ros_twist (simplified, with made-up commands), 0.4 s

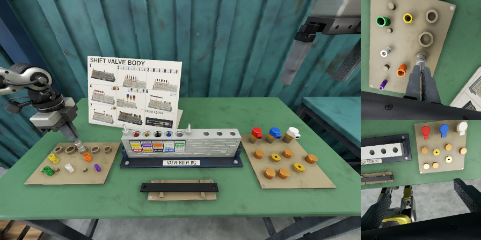R 350 -307 333, 0 0 -100, 0 -100 0, 110. L 501 308 93, 0 0 -100, 99 -13 0, 5. Base. Head -8 40. Camera 124 -11 441, 76 -10 -64, -13 -99 0

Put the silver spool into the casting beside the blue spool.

right_twist: {linear: {x: 0.000, y: 0.000, z: 0.000}, angular: {x: 0.00, y: 0.00, z: 0.00}}
right_gripper: {position: 0.110}
left_twist: {linear: {x: -0.004, y: -0.028, z: 0.101}, angular: {x: 0.00, y: 0.00, z: 0.00}}
left_gripper: {position: 0.000}
cmd_vel: {linear: {x: 0.000, y: 0.000}, angular: {z: 0.000}}
head: {pan: 0.00, tilt: 0.00}
